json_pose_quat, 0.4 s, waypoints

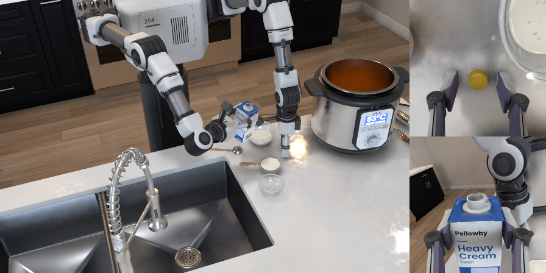R 565 141 198, -47 88 -6, 87 45 -20, 53. L 571 279 17, 0 0 -100, -92 38 0, 49. Camera 1699 -304 1041, -77 20 -61, 30 95 -6
{"right": {"position": [0.565, 0.141, 0.198], "rotation": [0.622, -0.433, -0.583, -0.293], "gripper": 0.053}, "left": {"position": [0.571, 0.279, 0.017], "rotation": [0.002, 0.555, -0.832, 0.000], "gripper": 0.049}}

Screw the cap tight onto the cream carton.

{"right": {"position": [0.565, 0.141, 0.199], "gripper": 0.050}, "left": {"position": [0.570, 0.280, 0.020], "gripper": 0.023}}
